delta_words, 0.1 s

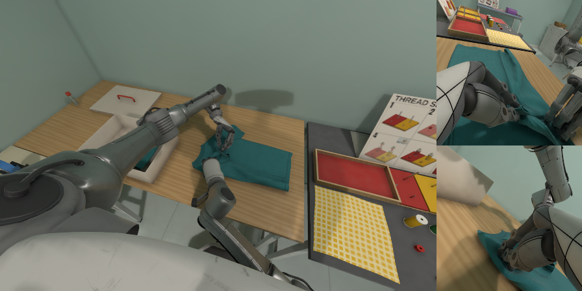R -48 638 367, -11 86 49, -18 -50 85, 0, tips 19 54 132, 28 57 137, 5 41 129, -11 51 132. L 13 610 462, -24 63 -74, -95 0 31, 0, tips 17 -44 136, 26 -58 136, 6 -57 136, -11 -51 131. Base. Head 18 52. Camera 655, 0 79 61, 100 0 0

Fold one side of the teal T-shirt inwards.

R down 3 tipaway 0t504534479i490470485m500498499 L right 2 up 1 away 4 tipaway 0t507453473i493526487m499515492r500500500 B500500500
